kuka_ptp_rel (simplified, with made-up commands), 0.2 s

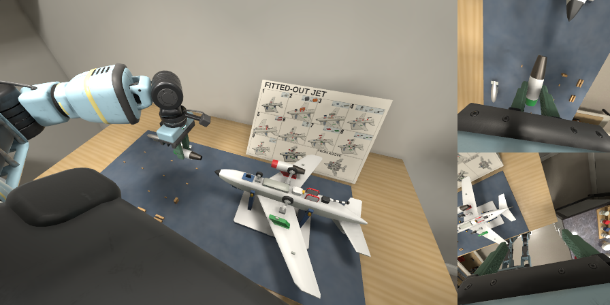R joints 142 55 -83 103 -65 115 -126, 421 -304 412, 0 0 -100, 0 -100 0, 110. L joints 109 69 -88 115 87 -89 -37, 439 352 146, 0 0 -100, -99 -13 0, 25. Torso joints 437. Base. Head 29 46. Camera 168 39 548, 61 33 -72, 48 -88 0

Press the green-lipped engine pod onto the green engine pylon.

L: PTP_REL {A1 1.29, A2 -5.76, A3 2.25, A4 4.13, A5 1.92, A6 -3.17, A7 9.86}
L: GRIP(0.0)
